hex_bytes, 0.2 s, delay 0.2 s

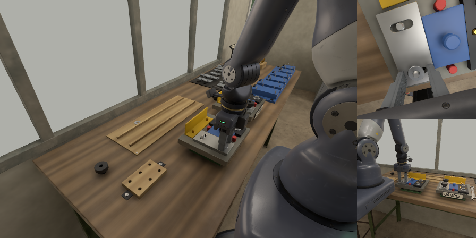R 151 365 433, -1 100 0, 59 1 81, 37. Base. Camera 438, 1 54 84, 100 -2 0

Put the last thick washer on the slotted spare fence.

86D7F8704800800800AAF800800800
